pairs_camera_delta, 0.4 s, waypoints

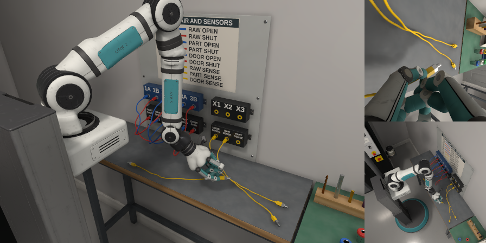R 136 208 1050, 70 67 25, 10 25 -96, 14, tips 0 -8 146, -14 4 120, 15 22 108, -7 7 148, 20 7 92. Base. Camera 1646, -4 -89 -46

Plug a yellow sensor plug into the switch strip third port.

position x=+16 y=-33 z=+11 rotation rx=-0.6 ry=-16.4 rz=-5.2 grip=-14 thumb thumb_x=+0 thumb_y=+12 thumb_z=-8 index index_x=+0 index_y=+0 index_z=-2 middle middle_x=+0 middle_y=+0 middle_z=+0 ring ring_x=+7 ring_y=-15 ring_z=-9 little little_x=+0 little_y=+0 little_z=+2 | base forward=+0 left=+0 turn_left=+0.0
